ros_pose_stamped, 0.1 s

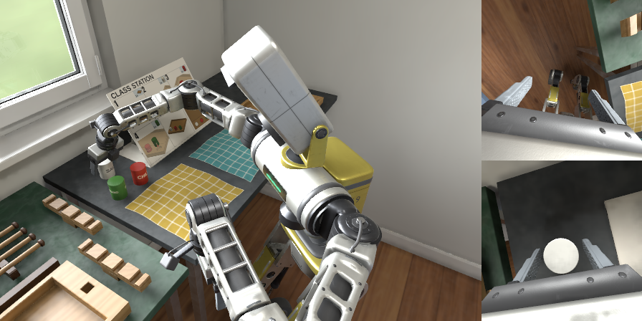R 506 -525 923, 24 -33 -91, -82 -58 -1, 78. L 320 119 1005, 0 0 -100, 0 -100 0, 110. Base. Camera 432 549 1660, -31 -74 -60, -92 39 0
right_pose: {position: {x: 0.5058, y: -0.5248, z: 0.9231}, orientation: {x: 0.869, y: -0.450, z: 0.185, w: 0.093}}
right_gripper: {position: 0.0779}
left_pose: {position: {x: 0.3199, y: 0.1193, z: 1.0047}, orientation: {x: 1.000, y: 0.000, z: 0.000, w: 0.000}}
left_gripper: {position: 0.1100}
base: {forward: 0.0000, left: 0.0000, turn_left: 0.000}

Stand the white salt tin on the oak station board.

right_pose: {position: {x: 0.5071, y: -0.5258, z: 0.9198}, orientation: {x: 0.869, y: -0.450, z: 0.184, w: 0.093}}
right_gripper: {position: 0.0346}
left_pose: {position: {x: 0.3198, y: 0.1193, z: 1.0047}, orientation: {x: 1.000, y: 0.000, z: 0.000, w: 0.000}}
base: {forward: -0.0002, left: 0.0000, turn_left: 0.000}
